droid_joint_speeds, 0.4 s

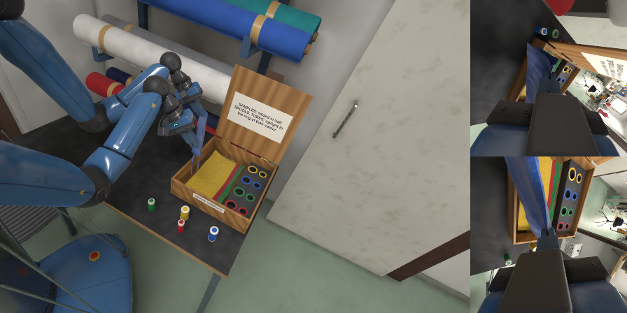R joints -50 27 94 -34 -106 -32, 513 111 224, 53 -21 -82, 76 -31 57, 2. L joints 19 16 112 22 -99 59, 585 297 223, 54 -21 -82, 76 -30 58, 2. Torso joints 715. Base. Camera 318 -466 753, 41 62 -67, 91 -35 22

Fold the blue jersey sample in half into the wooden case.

[0.00, 0.00, 0.01, 0.00, 0.00, 0.00, 1.00, 0.00, 0.00, 0.01, 0.00, 0.00, 0.00, 1.00, 0.000, -0.020, 0.001, -0.313]
